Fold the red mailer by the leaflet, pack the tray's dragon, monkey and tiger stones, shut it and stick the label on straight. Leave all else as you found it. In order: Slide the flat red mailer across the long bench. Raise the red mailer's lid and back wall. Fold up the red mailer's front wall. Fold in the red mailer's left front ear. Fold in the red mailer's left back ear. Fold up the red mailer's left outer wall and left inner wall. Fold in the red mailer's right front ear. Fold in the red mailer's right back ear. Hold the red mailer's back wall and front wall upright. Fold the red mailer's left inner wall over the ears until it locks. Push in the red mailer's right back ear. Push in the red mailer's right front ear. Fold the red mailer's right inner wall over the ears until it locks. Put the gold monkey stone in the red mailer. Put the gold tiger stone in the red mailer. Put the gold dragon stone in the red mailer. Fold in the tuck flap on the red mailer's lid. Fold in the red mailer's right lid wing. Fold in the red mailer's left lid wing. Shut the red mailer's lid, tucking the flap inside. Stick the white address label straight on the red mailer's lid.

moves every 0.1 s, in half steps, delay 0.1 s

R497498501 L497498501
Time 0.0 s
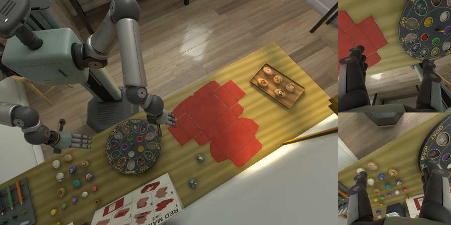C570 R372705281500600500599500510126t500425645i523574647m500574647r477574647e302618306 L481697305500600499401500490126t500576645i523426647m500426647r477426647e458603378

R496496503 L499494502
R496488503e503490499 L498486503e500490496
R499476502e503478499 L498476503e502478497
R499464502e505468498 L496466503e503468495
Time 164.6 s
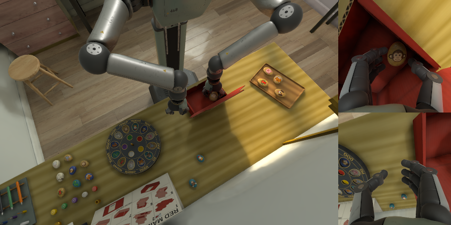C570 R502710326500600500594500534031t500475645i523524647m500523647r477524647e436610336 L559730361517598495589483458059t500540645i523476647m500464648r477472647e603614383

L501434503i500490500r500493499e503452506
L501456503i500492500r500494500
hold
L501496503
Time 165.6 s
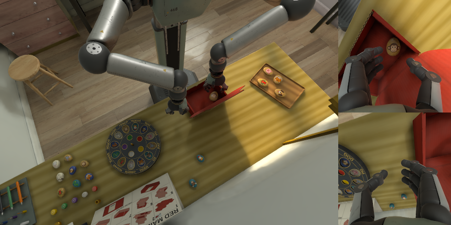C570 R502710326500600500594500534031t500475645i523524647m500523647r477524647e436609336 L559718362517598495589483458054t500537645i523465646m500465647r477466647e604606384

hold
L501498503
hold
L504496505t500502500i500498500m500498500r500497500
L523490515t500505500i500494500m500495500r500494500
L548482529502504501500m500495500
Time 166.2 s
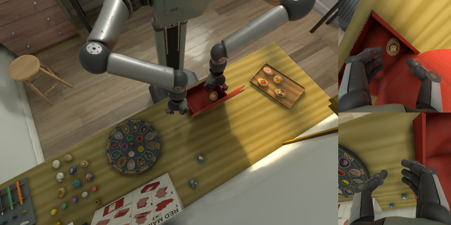C570 R502710326500600500594500534031t500475645i523524647m500523647r477524647e436609336 L560718362517598495589483458054t500537645i523465646m500465647r477465647e604606384

L574476544503506504500i500496500
L595474551502508505500
L610478550502508505500e598476596
L617484545504508505500
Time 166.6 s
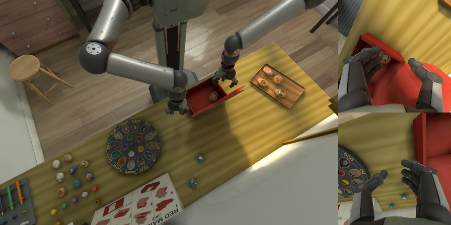C570 R502710326500600500594500534031t500475645i523524647m500523647r477524647e436609336 L574713370514599496588485455063t500541645i523460646m500460647r477460647e620602396

L619490537504510505500e589506616
L622494531503510504500e582526624
L626496529503508504500
L628498525503508504500
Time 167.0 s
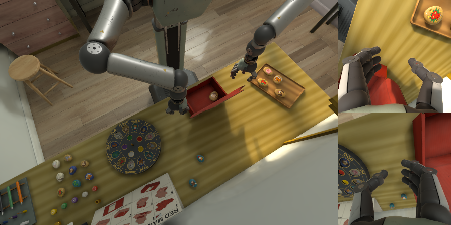C570 R502710326500600500594500534031t500475645i523524647m500523647r477524647e436609336 L600711378510599497585490448064t500541645i523460646m500460647r477460647e640602422

L624498523503510504500e533526596
L623500523503510504500e525528587
L626502524503510504500
L624502521501510503500
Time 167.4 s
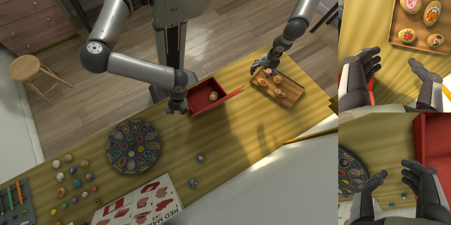C570 R502710326500600500594501534031t500475645i523524647m500523647r477524647e436610336 L632712384505600499581495442064t500541645i523460646m500460647r477460647e649609449

L624506521501510503500
L617514520503510504500
L596524517503510504500
L573530513501508503500
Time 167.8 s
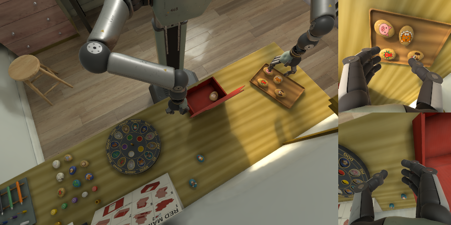C570 R502710326500600500594501534031t500475645i523524647m500523647r477524647e436609336 L655714388502600500577498437064t500541645i523460646m500460647r477460647e650611455

L545526509499506502500
L525518505500504500500e501514489
L508508502e500512491
hold
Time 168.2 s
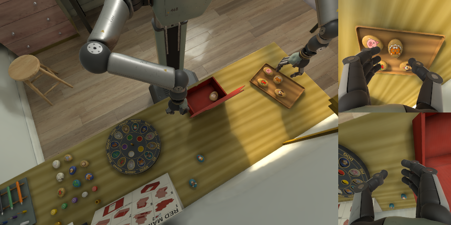C570 R502710326499600500594501534031t500475645i523524647m500523647r477524647e436609336 L668719390500600500574500433064t500541645i523460646m500460647r477460647e650614454

hold
hold
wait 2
L496496500
L494496499
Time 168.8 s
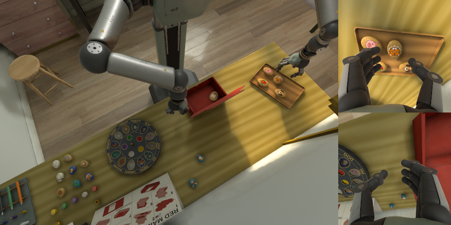C570 R502710326499600500594501534031t500475645i523524647m500523647r477524647e436609336 L668720390500600500574500433064t500541645i523460646m500460647r477460647e650615453

hold
hold
hold
L497506501500480500500t500503500i500497500m500496500r500496500
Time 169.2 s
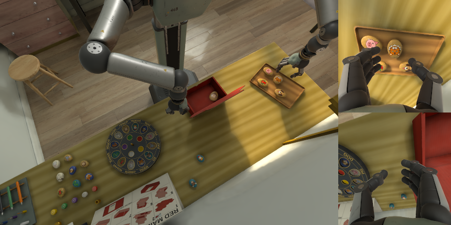C570 R502710326499600500594501534031t500475645i523524647m500523647r477524647e436609336 L667720390500600500574500433064t500541645i523460646m500460647r477460647e650615453

L496512500499456502500t500506500i500495500m500494500r500494500
L496518500499442502500i500495500m500495500r500495500
L495520502502434501500
L496522500502432501500
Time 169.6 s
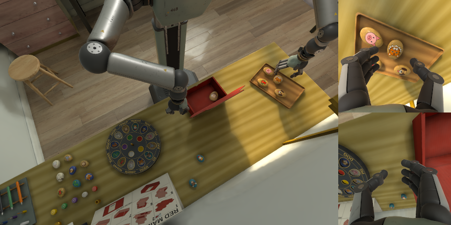C570 R502710326499600500594501534031t500475645i523524647m500523647r477524647e436609336 L667723389499600500592501461073t500546645i523456646m500455647r477455647e650616453

L496526500499432502500
L495534502499434502500
L495540502500440500500
L495544502500462500500e498514474
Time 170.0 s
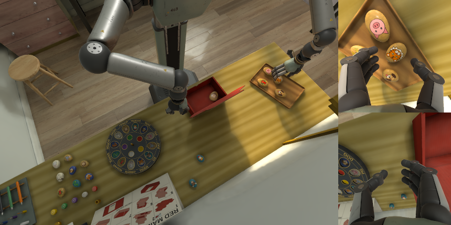C570 R502710326499600500594501534031t500475645i523524647m500523647r477524647e436609336 L666730389498600500599502510074t500547645i523455646m500455647r477455647e650620451

L497542501500484500500e496512475
L498526499
L499514502
L497504501
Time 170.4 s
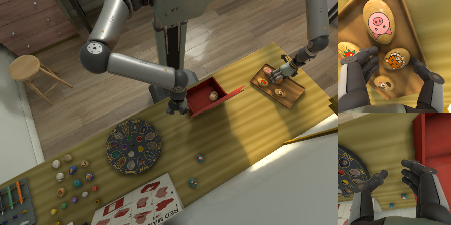C570 R502710326499600500594501534031t500475645i523524647m500523647r477524647e436609336 L667739389498600500597502523074t500547645i523455646m500455647r477455647e649623447

hold
hold
Lt500500501
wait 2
Lt500496500i500504500m500504500r500503500
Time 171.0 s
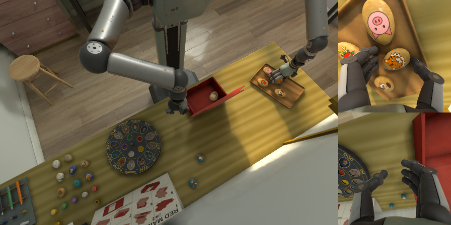C570 R502710326500600500594501534031t500475645i523524647m500523647r477524647e436609336 L666738389498600500597502522075t500547645i523455646m500455647r477455647e649623447

Lt500495500i500505500m500505500r500505500
Li500505500m500505500
Lt500495500i500505500m500505500r500505500
Lt500495500i500505500m500505500r500505500
Lt500495500i500505500m500505500r500505500
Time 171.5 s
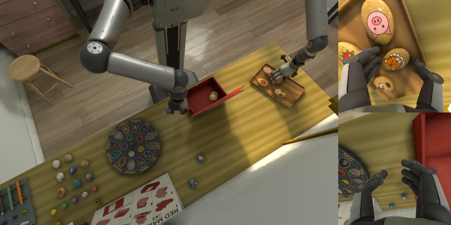C570 R502710326499600500594501534031t500475645i523524647m500523647r477524647e436609336 L667739389499600500597501523068t500546645i523460646m500460647r477460647e649623447

Lt500495500i500505500m500505500r500505500
Lt500495500i500505500m500505500r500505500
Lt500495500i500505500m500505500r500505500
Lt500495500i500505500m500505500r500505500
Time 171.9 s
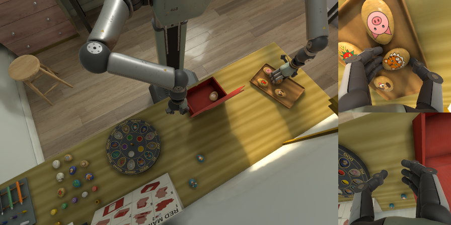C570 R502710326499600500594501534031t500475645i523524647m500523647r477524647e436609336 L667739389499600500597501523060t500543645i523466647m500466647r477466647e649623447

Lt500499500i500505500m500499500r500505500
Li500505500m500499500r500500499
Li500505500r500499500
Lt500499500i500505500
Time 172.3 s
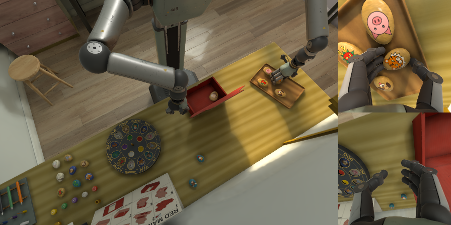C570 R502710326499600500594501534031t500475645i523524647m500523647r477524647e436609336 L667739389498600500597502522060t500544645i523472647m500466647r477468647e649623447

Li500505500
Li500505500
Li500505500
Li500505500
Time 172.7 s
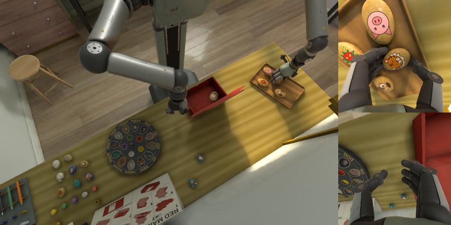C570 R502710326499600500594501534031t500475645i523524647m500523647r477524647e436609336 L667739389498600500597502522060t500544645i523477647m500466647r477467647e649623447

Li500505500
Li500505500
Lt500497500i500501500m500502500r500502500
Lt500491499i500502498m500504499r500504499
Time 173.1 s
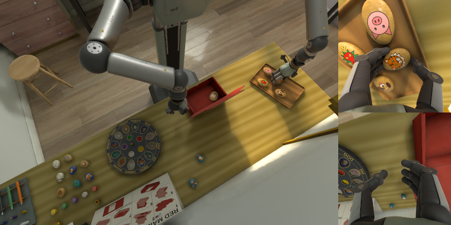C570 R502710326499600500594501534031t500475645i523524647m500523647r477524647e436609336 L666738389498600500597502522060t500544645i523481647m500466647r477467647e649623447

Lt500486499i500505498m500507499r500507499
Lt500485499
Lt500485498i500506498m500507499r500507499
Li500507498
Lm500507499
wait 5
L496494503
L496486503
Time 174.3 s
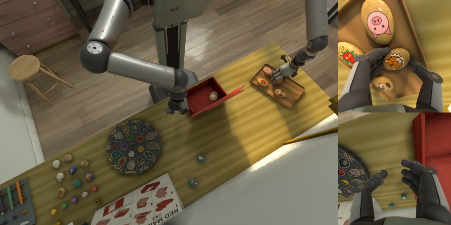C570 R502710326499600500594501534031t500475645i523524647m500523647r477524647e436609336 L667739389499600500597502522056t500542645i523482646m500468646r477469647e649623447

L497468501
L497446501
L499448502
L497468501
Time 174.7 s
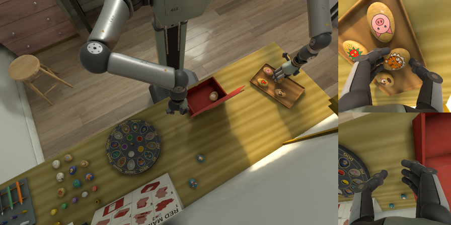C570 R502710326499600500594501534031t500475645i523524647m500523647r477524647e436609336 L666733389498600500597502522056t500541645i523482646m500468646r477468647e650621450

hold
hold
L499498502
hold
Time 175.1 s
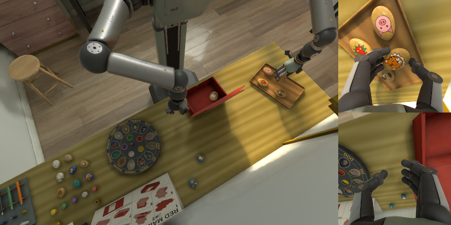C570 R502710326499600500594501534031t500475645i523524647m500523647r477524647e436609336 L666729389498600500597502522056t500541645i523482646m500468646r477468647e650620451

hold
hold
R487482482e501480503 L473486499
R478466461e494464506 L452474496
R476462457e490470506 L451472498
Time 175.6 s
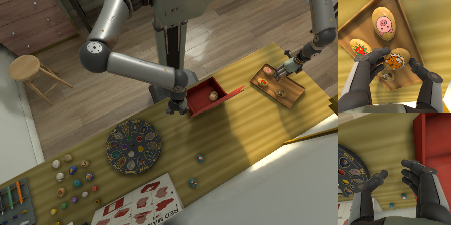C570 R501708324499600500594501534031t500475645i523524647m500523647r477524647e436608337 L665728389498600500597502522056t500541645i523482646m500468646r477468647e650620452

R479468463e491484504 L463478497
R485480478e496490503 L478488499
hold
R500498500
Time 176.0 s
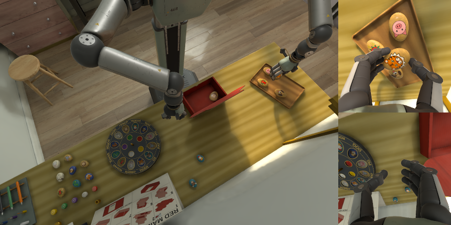C570 R497702317500600500594500534031t500475645i523524647m500523647r477524647e433603338 L657724388498600500597502522056t500541645i523482646m500468646r477468647e650619453

L499498502
hold
hold
R495500502
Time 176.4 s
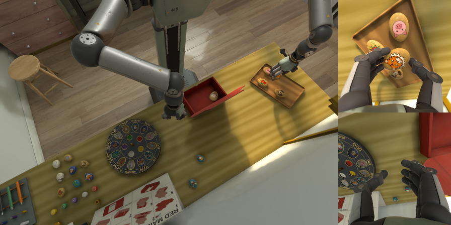C570 R498702317499600500594501534031t500475645i523524647m500523647r477524647e433602338 L657724388498600500597502522056t500541645i523482646m500468646r477468647e650619454

R494500499
hold
R497498501
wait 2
B498497505
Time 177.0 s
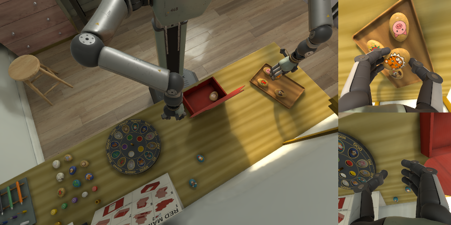C570 R497702316499600500594501534031t500475645i523524647m500523647r477524647e433603338 L657724388498600500597502522056t500541645i523482646m500468646r477468647e650619453

B492488519
B485476537
B480469548
B479468549
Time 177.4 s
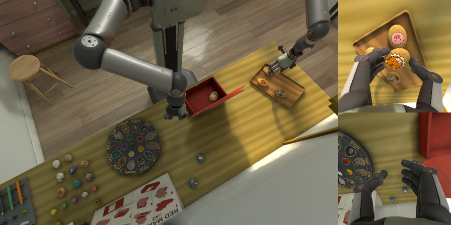C570 R501702318499600500591501541031t500475645i523524647m500523647r477524647e434602334 L654725402497600500595503530056t500541645i523482646m500468646r477468647e640619471

B483475537
B491486521
hold
hold
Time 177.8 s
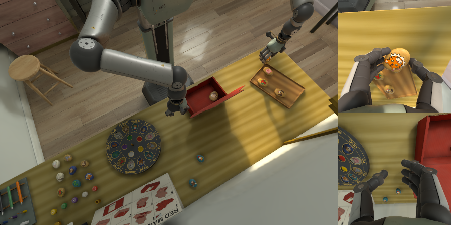C570 R501702321500600499587500549031t500475645i523524647m500523647r477524647e436603332 L646723419498600499592502539056t500541645i523482646m500468646r477468647e630619482

hold
hold
hold
hold
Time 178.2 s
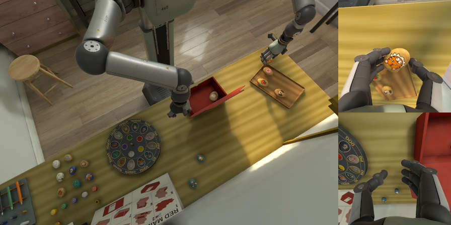C570 R504702321499600500587501549031t500475645i523524647m500523647r477524647e436603331 L649725418497600499592503538056t500541645i523482646m500468646r477468647e631619482

hold
Li500506499r500508499
hold
L497496501
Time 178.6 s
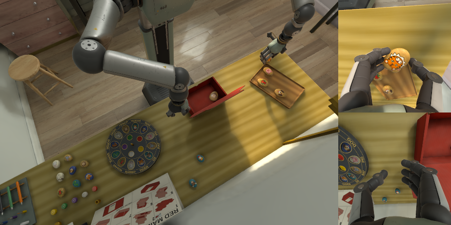C570 R503702321500600500587501549031t500475645i523524647m500523647r477524647e436603332 L648724418498600499592502538056t500541645i523482646m500468646r477468647e631619482

L484482496500498500500
L465464485500496500500
L442458472501496498500
L419462460501494498500
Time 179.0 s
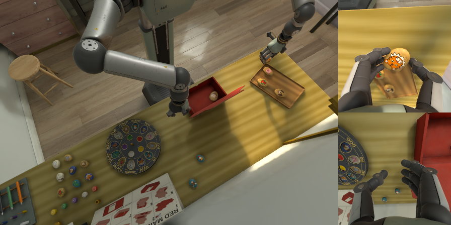C570 R503702321500600500587501549031t500475645i523524647m500523647r477524647e436603331 L644720416498600499592502540056t500541645i523482647m500468647r477469647e631617481

L402470450501492498500
L391476444500492500500e501488441
L387482444500494500500
L385486443500494500500
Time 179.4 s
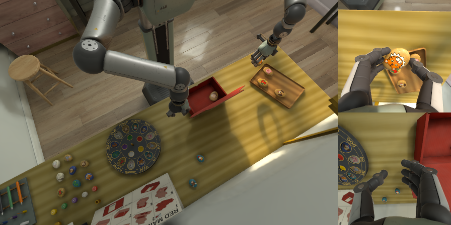C570 R503702321499600500587501549031t500475645i523524647m500523647r477524647e436602331 L625715406499600500589501545056t500541645i523482647m500468647r477469647e631616474

L385490443500492500500
L385490440500492500500e483492399
L385490440500492500500e473476389
L387490444500492500500e466478392
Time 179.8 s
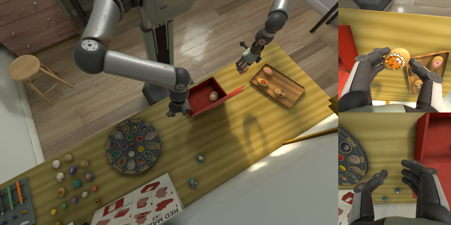C570 R503702321499600500587501549031t500475645i523524647m500523647r477524647e436603332 L598713392499600500587501550056t500541645i523482647m500468647r477469647e627613449

L384492442500494500500e457494389
L385496443500494500500e447498390
L387498444500492500500e435486391
L389500445500492500500e430490399
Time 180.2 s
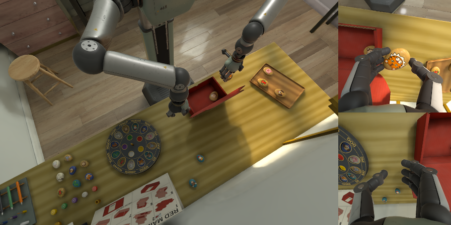C570 R503702321500600500587501549031t500475645i523524647m500523647r477524647e436602331 L575712380500600500584500554056t500541645i523482647m500468647r477469647e619612431

L394506448499492502500e428506412
L404514454500494500500e434518425
L426522464498494499500e444524441
L447532475498494499500e457526458
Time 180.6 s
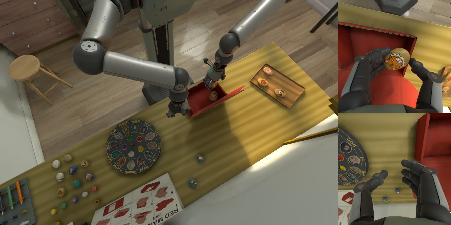C570 R502702321500600500587500549031t500475645i523524647m500523647r477524647e436602332 L553713368500600501581500558056t500541645i523482647m500468647r477469647e604612411

L473526487
L491506495
L501498503499500502500
hold
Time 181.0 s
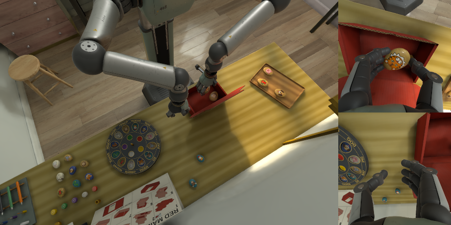C570 R503702321500600500587500549031t500475645i523524647m500523647r477524647e436602331 L545718364501600500580499561056t500541645i523482647m500468647r477469647e597616405

L501498503
L497514501
L493536501
L494554503
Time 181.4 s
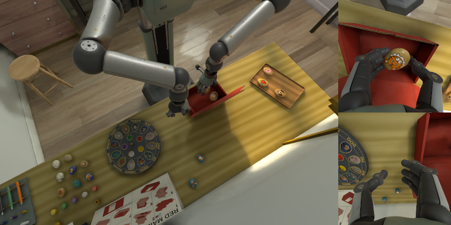C570 R503702321500600500587500549031t500475645i523524647m500523647r477524647e436602331 L545721364500600500580500561056t500541645i523482647m500468647r477469647e596619404

L498564503
L500562504
L501552503
L499538502e492522498
